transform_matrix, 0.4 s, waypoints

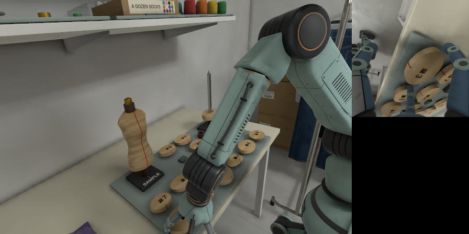R 224 417 38, 25 1 -97, 97 5 25, 139, tips 0 -78 147, 67 39 147, -67 39 147. Base. Camera -63 650 569, 72 -55 -41, -64 -76 -10
matrix: -0.052 0.967 0.248 0.224 0.999 0.052 0.006 0.417 -0.007 0.248 -0.969 0.038; gripper: 0.139; thumb: 0.000 -0.078 0.147; index: 0.067 0.039 0.147; middle: -0.067 0.039 0.147
base: 0.000 0.000 0.000

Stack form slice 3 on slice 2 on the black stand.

matrix: -0.052 0.967 0.249 0.224 0.999 0.052 0.008 0.418 -0.005 0.249 -0.969 0.031; gripper: 0.121; thumb: 0.000 -0.064 0.147; index: 0.063 0.037 0.147; middle: -0.065 0.037 0.147
